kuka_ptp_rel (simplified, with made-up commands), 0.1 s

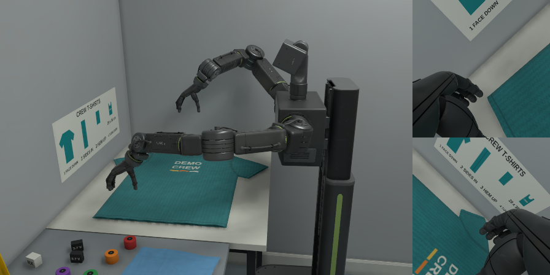R joints 140 46 -120 116 89 -68 67, 501 -165 292, 0 0 -100, 100 0 0, 73, tips 13 -4 105, 18 81 106, 3 82 105, -10 83 102, -24 83 88. L joints 101 42 -110 75 79 -48 38, 675 255 125, 0 0 -100, -100 4 0, 73, tips 13 4 105, 18 -82 106, 3 -82 105, -10 -82 102, -24 -83 88. Torso joints 633. Base. Camera 200 1500 775, 13 -93 -34, -99 -13 -3

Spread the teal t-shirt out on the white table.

R: PTP_REL {A1 -1.71, A2 -0.53, A3 -0.07, A4 -2.85, A5 -0.39, A6 1.00, A7 -1.92}
R: GRIP(72.5)
R: SET_index({index_x 0.0, index_y -1.6, index_z -0.1})
R: SET_middle({middle_x 0.0, middle_y -3.0, middle_z 0.0})
R: SET_ring({ring_x 0.0, ring_y -1.7, ring_z 0.0})
L: PTP_REL {A1 -0.24, A2 -0.16, A3 0.00, A4 -0.24, A5 -0.08, A6 0.19, A7 0.01}
L: GRIP(72.5)
L: SET_index({index_x 0.0, index_y 1.6, index_z -0.1})
L: SET_middle({middle_x 0.0, middle_y 3.0, middle_z 0.0})
L: SET_ring({ring_x 0.0, ring_y 1.7, ring_z 0.0})
